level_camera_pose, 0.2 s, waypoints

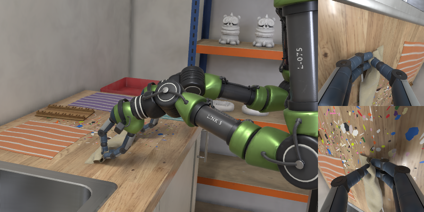R -51 382 1128, -46 88 14, 83 48 -29, 0, tips 0 -7 143, 12 8 145, -12 7 145. L -118 382 910, -46 88 14, -85 -48 23, 0, tips 0 6 146, 12 -5 147, -12 -5 148. Base. Camera 1330, 1 27 96, 100 -5 0
R487596532454588514583548471000t500500500i500500500m500500500 L471596477454588514415452523000t500500500i500500500m500500500 B500500500

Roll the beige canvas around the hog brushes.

R487596532460591512586542470000t500507497i500495498m500494498 L471596477460591512412458523000t500484492i500513494m500514494
